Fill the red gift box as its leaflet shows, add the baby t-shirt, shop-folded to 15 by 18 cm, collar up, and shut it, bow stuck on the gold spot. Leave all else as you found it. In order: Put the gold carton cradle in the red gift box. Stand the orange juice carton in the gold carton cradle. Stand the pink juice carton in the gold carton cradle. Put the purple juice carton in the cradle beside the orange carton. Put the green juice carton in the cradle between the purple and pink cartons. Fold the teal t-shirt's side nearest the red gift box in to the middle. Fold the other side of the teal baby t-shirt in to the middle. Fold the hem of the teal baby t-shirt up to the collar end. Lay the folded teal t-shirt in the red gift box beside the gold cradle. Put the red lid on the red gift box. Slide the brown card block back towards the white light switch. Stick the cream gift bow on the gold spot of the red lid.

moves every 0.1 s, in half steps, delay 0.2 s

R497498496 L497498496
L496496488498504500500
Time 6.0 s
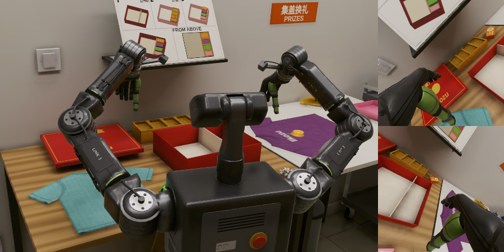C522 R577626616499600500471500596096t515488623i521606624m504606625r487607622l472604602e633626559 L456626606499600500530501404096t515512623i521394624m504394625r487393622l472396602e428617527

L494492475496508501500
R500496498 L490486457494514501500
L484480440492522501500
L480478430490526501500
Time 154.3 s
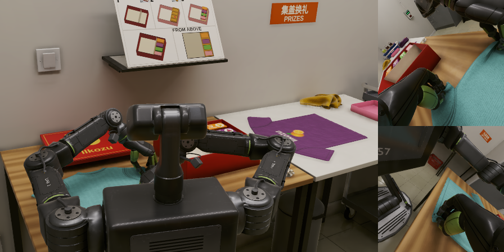C522 R480681531498600499412498452000t516544620i521558624m504559623r488558621l472560609e575643553 L468682583503600500400503494000t516455620i521441624m504440623r487441621l472439610e403649523

R497500496i500495499m500499500l500498500 L495500497i499505499r500501500l500501500
R495498497m500499500r500499500 L496500499t501495499
R495500495t501506498i500494499m500498500r500498500l500498500 L496500499m500502500r500501500l500501500
Lt501494498i500506498r500501500l500501500
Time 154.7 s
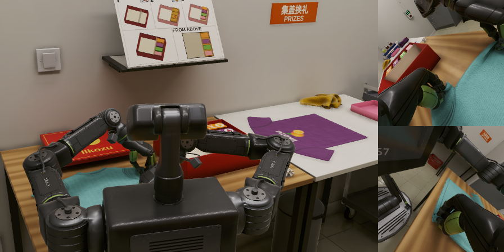C522 R480681531498600499412498452000t516544621i521558624m504558624r488557621l472559609e574643553 L467682583503600500400503494000t516455621i521441624m504441623r488442621l472440610e402649523

Rt501507498i500493498m500498500 Li500507498r500502500l500502500
Rt501508497m500498500r500499500l500499500 Lm500502500
Rr500499500l500498500 Lt501494498
Rt501509497i499493498r500498500 Li500507498
Rm500498499 Lt501493497r500501500
Li500508498l500501500
Ri500492497m500497499 Lm500502500
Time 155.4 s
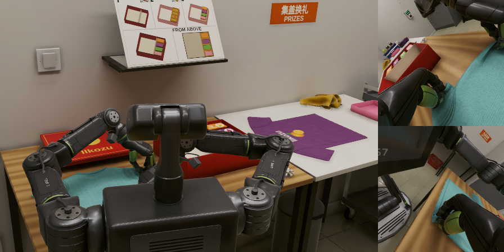C522 R480680531498600499412497452000t516544622i521557625m504556624r488553621l472555609e574643553 L467682583503600500400503494000t516455621i521442625m504443623r488445621l472443610e402649523

Rl500499500 L498498498
R498500498500500498500 L497488496t501492497
R498498498501500496500t501510496r500499500 L495478495502498498500r500501500l500501500
R497496496503500494500 L493472493503496494500i499508497e482486490
R497494496505500493500 L491472491505494491500t501491497m500501500e476488487
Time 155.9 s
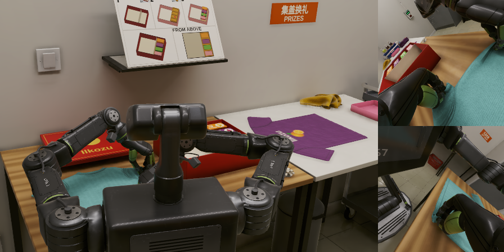C522 R479680531498600499412498452000t516544622i521557625m504555624r488553621l472554609e574643554 L467681583503600500400503493000t516455621i521442625m504444624r488445621l472444610e402648523

R495492497507500491500 L487474492505492491500e471498482
R493492495507500489500 L484474490505490489500
R493494495508500487500 L482476488506488487500m500502499r500501500l501501500
R493494495508500485500 L480476487506486485500i499509497
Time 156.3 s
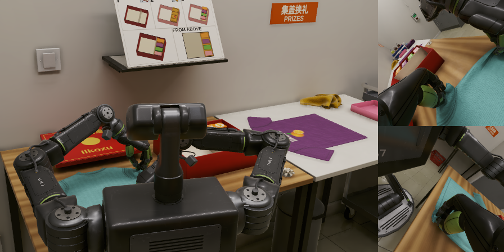C522 R479679530504600503412505452000t516544622i521557625m504555624r488552621l472554609e571640554 L465676582509600504401509488000t516455622i521441625m504445624r488446621l472444610e397647520

R493494495510500482500 L478478485506486483500
R491494493510500482500 L476482485506484483500
R491494493512500482500 L473484484506482483500
R491494493511500480500e453462498 L473484484505482481500i500510497
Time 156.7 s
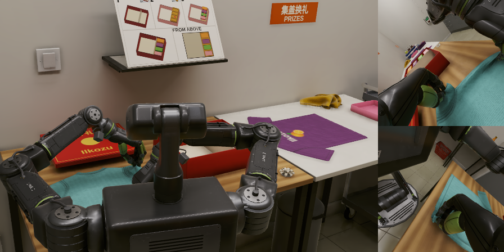C522 R478678530516598509414518453000t516544622i521557625m504555624r488552621l472554609e563634556 L461671580519598510404521479000t515455622i520441625m504445624r488447621l473445610e389649514

R491494493511500480500 L471486482503482479500
R491496493511500480500 L471490482501482482500
R491496495511500480500 L471492482501480482500
R491496495511500480500 L471494482501480482500t501491496
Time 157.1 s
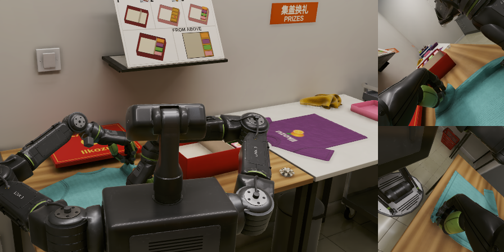C522 R476677529530594517418534455000t516544622i521557625m504555624r488552621l472554609e553627555 L455668576531594516412535467000t516455622i521442625m504445624r488447621l473445610e379653505

R491496493511500480500 L471496482499480482500e467510450
R493498493509500481500 L471498484498482484500
R493498493510500482500 L473502484498482486500
R493500495510500484500 L475504483496482486500
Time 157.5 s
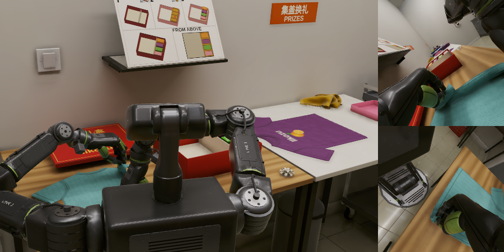C522 R474677528545586524425552459000t516544622i521557625m504555624r488552621l472554609e540620554 L448667573541588523425547454000t516455622i521442625m504445624r488447621l473445610e370656492

R493500495510500484500 L475504483494482489500
R495498495508500487500 L476506485495484493500
R495498495506500487500 L478510487493486495500
R495500495507500489500 L480512487493486495500
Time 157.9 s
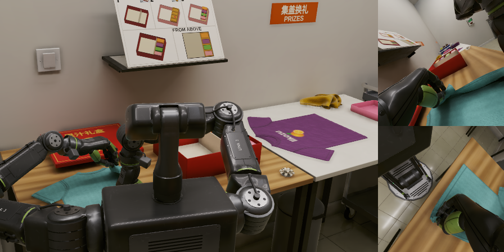C522 R473677527554579529431562462000t516544622i521557625m504555624r488552621l472554609e533617552 L443668570546585525435551444000t516455622i521442625m504445624r488447621l473445610e366658485

R495502495505500491500 L482514488494486497500
R497500496503500495500 L484516488494488499500
R499500496502498498500 L486516490494490499500
R499502496 L489518491496492499500
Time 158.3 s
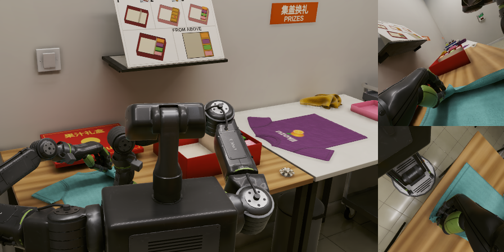C522 R472677526560573532436568465000t516544622i521557625m504555624r488552621l472554609e526616550 L438672567546585526443550435000t515455622i521442625m504445624r488447621l473445610e363658477

L491520493496492499500
R500502498 L495522495496494499500
R500502498 L495520497
L498520498500498500500
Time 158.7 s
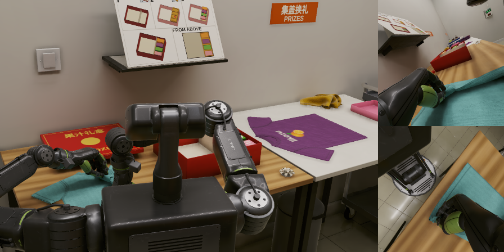C522 R471678526560573533437569465000t516544622i521557625m504555624r488552621l472554609e525616549 L435676566545585526448549430000t515455622i521442625m504445624r488447621l473445610e362658474

R502500500
L504502497
hold
hold
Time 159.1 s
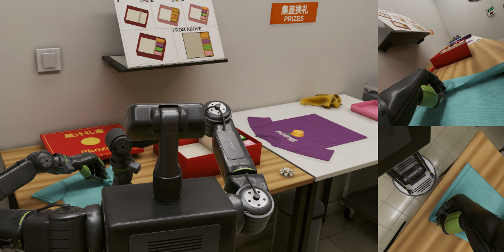C522 R471678526560573533436569465000t516544622i521557625m504555624r488552621l472554609e525616549 L435679566545585526449549429000t515455622i521442625m504445624r488447621l473445610e362659473

R502498498
hold
R504498497 L504496499
R506498499 L506496501
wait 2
R502498498
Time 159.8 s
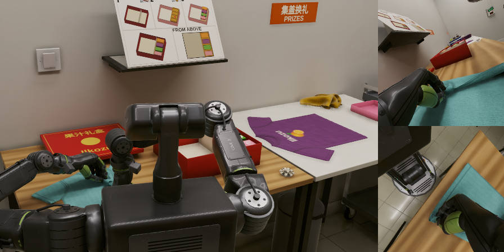C522 R471678526560573533436569465000t516544622i521557625m504555624r488552621l472554609e525616550 L435679566545585526449549429000t515455622i521442625m504445624r488447621l473445610e362659473

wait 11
R497498496
R493498495
R491498493
R491500491
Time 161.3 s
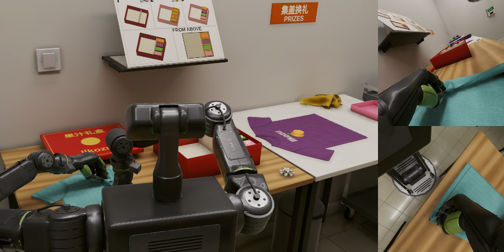C522 R471678526560573533436569465000t516544622i521557625m504555624r488552621l472554609e524616549 L435679566545585526449549429000t515455622i521442625m504445624r488447621l473445610e362659473

R493500491
R495500495
Rt501505498i499494498m501499500r500502500l500502500 Lt501495498i499507497m500501500r500499500l499499500
R502498500t500496501i499500500m500503501r500507500l500506500e499492494 L504498501t500505501i500501499m500496501r500494500l500495500
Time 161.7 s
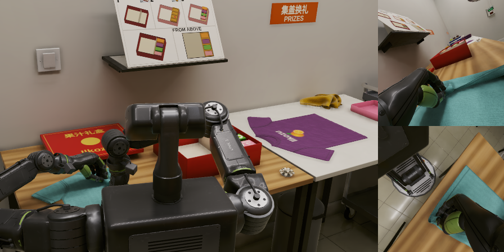C522 R469678524560573533437569465000t516544622i521557625m504555624r488552621l472554609e522616549 L435679566545585526449549429000t515455622i521442625m504445624r488447621l473445610e362659473

R504496499t499490502i500504500m500506501r500508500l500507500e499492494 L504496501t500512503i500497500m500494502r500492500l499492500e500494502
Rt499487503i500506501m500508501r500509500l500507500 L504496501t500515503i500495500m500492501r500491500l499492500
R504496499m500508501l501506500 Ll500494500
R504496501t500493501i500505501m500508501r500505500l501506500 L504496501t500507500i500495500m500495500r500495500l501494500
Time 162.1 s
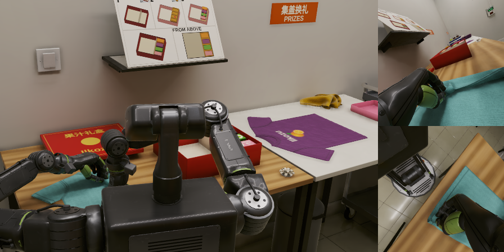C522 R468678524560573533436569465002t515540623i521557625m504557625r488558621l472559609e522615548 L435679566545585526449549429002t515459623i521442625m504442625r488443621l472441610e362659473

R506496501i500503500m500508501
Rt500496500i500503500m500509501r500504500l500504500 L504496501t500503500i500496500m500497500r500496500l500496500
R504498499m500509501l500503500 L504496501i500498500m500498500
R504496499i500502500 L504496501
